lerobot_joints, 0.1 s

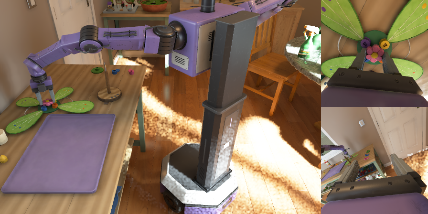R joints 54 134 78 134 43 -66 71, 302 -361 993, 72 69 -7, 64 -71 -29, 94. L joints 104 56 20 42 -15 -74 149, 489 666 820, 0 0 -100, -31 -95 0, 49. Torso joints 730. Base. Camera -678 894 1507, 62 -52 -58, -65 -76 -1
{"right_j1.pos": 53.9, "right_j2.pos": 134.5, "right_j3.pos": 77.6, "right_j4.pos": 133.6, "right_j5.pos": 43.1, "right_j6.pos": -65.6, "right_j7.pos": 70.8, "right_grip.pos": 100, "left_j1.pos": 104.0, "left_j2.pos": 56.1, "left_j3.pos": 20.1, "left_j4.pos": 41.5, "left_j5.pos": -15.2, "left_j6.pos": -73.7, "left_j7.pos": 148.5, "left_grip.pos": 52, "t1.pos": 730.2, "forward.pos": 0.0, "left.pos": 0.0, "turn_left.pos": 0.0}

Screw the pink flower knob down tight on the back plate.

{"right_j1.pos": 53.9, "right_j2.pos": 134.5, "right_j3.pos": 77.7, "right_j4.pos": 133.7, "right_j5.pos": 43.1, "right_j6.pos": -65.5, "right_j7.pos": 70.8, "right_grip.pos": 100, "left_j1.pos": 101.5, "left_j2.pos": 57.2, "left_j3.pos": 25.4, "left_j4.pos": 40.6, "left_j5.pos": -18.6, "left_j6.pos": -74.8, "left_j7.pos": 113.1, "left_grip.pos": 42, "t1.pos": 730.0, "forward.pos": 0.0, "left.pos": 0.0, "turn_left.pos": 0.0}
